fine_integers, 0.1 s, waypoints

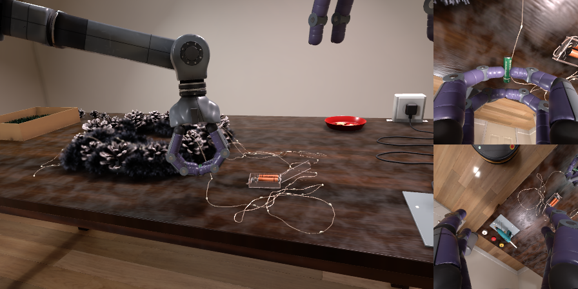R 611 90 345, 0 0 -100, 0 100 0, 151, tips 22 -87 176, 22 87 176, -22 87 176, -22 -87 176. L 474 413 58, -4 -12 -99, 93 -36 0, 7, tips 22 15 156, 22 -11 157, -22 -7 155, -22 7 155. Camera 248 -202 343, 38 87 -31, 90 -42 -6
61055,8994,34537,-6,31408,4,15130,2211,-8740,17601,2211,8719,17607,-2211,8719,17607,-2211,-8720,17607,47373,41349,5842,25270,17394,-1567,718,2211,1493,15625,2211,-1145,15677,-2211,-745,15451,-2211,741,15450

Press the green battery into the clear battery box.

61073,9021,34533,-3,31416,-1,15130,2211,-8739,17601,2211,8718,17607,-2211,8718,17607,-2211,-8718,17607,49210,41095,5916,27439,14009,-1704,0,2211,927,15298,2211,-257,15115,-2211,-167,15155,-2211,163,15155
